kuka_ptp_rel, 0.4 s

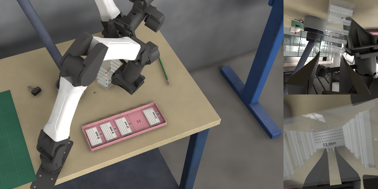R joints 63 31 93 58 71 84, 147 82 24, -30 12 -95, 36 93 0, 19. L joints 15 -26 143 79 20 -106, 134 130 115, -33 -88 -33, 94 -35 -1, 50. Camera 480 -834 1127, -15 62 -77, 96 27 2

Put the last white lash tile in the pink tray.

R: PTP_REL {A1 -4.64, A2 1.37, A3 -2.19, A4 2.41, A5 0.13, A6 -4.84}
R: GRIP(15.9)
L: PTP_REL {A1 0.00, A2 0.00, A3 0.00, A4 -0.12, A5 -0.05, A6 0.00}
L: GRIP(46.2)
